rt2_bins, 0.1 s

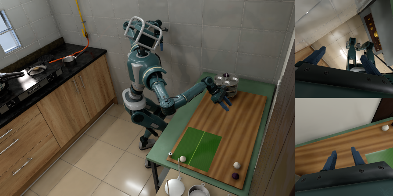R 409 -574 184, 45 -54 -71, -76 -65 0, 45. L 251 299 267, 0 0 -100, 0 -100 0, 110. Base. Camera -265 -1489 1143, 15 78 -61, 95 -27 -12

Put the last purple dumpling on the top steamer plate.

0 120 111 125 128 128 123 150 128 128 128 128 128 128 0 128 128 128
